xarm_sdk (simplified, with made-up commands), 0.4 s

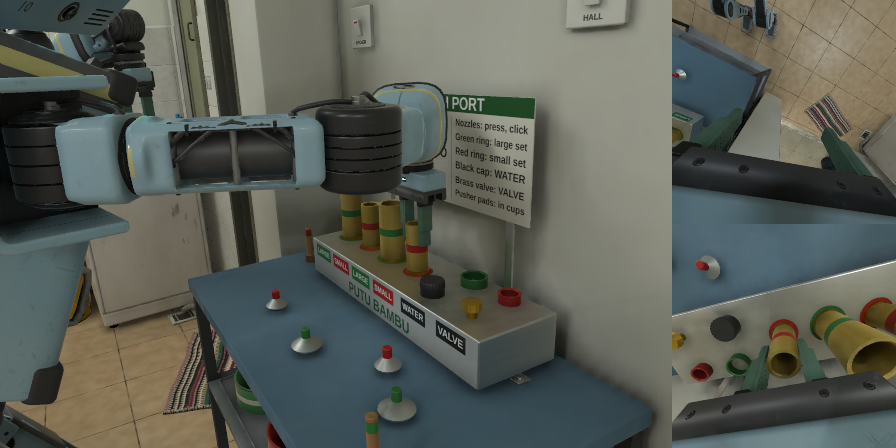R 582 -317 153, 0 -1 -100, 24 97 0, 36. L 362 300 347, 0 1 -100, 0 100 1, 110. Base. Camera -89 -898 463, 61 73 -30, 75 -66 -7
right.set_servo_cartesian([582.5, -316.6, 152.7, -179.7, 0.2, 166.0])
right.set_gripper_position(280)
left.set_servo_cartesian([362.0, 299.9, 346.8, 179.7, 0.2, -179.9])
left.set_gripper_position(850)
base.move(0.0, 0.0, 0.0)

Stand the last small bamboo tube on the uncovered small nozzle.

right.set_servo_cartesian([582.5, -316.5, 151.7, -179.5, 0.1, 165.8])
right.set_gripper_position(404)
left.set_servo_cartesian([362.4, 299.9, 346.4, 179.7, 0.2, -179.9])
base.move(-0.1, -0.1, 0.0)
